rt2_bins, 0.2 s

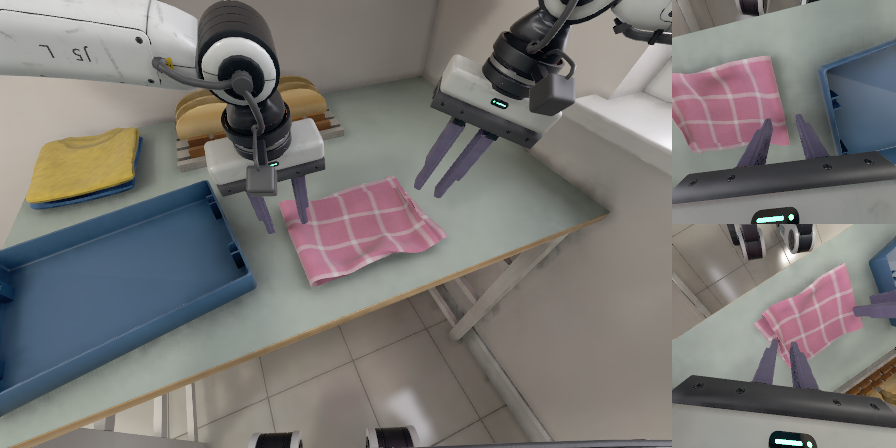R 471 -165 94, 8 24 -97, 33 91 25, 23. L 449 67 45, 16 -1 -99, -30 95 -5, 44. Base. Head -2 50. Camera 147 -3 390, 64 -2 -77, -4 -100 0

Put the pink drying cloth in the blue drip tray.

0 128 128 128 128 128 128 210 124 124 118 128 128 131 167 128 128 128 128 128
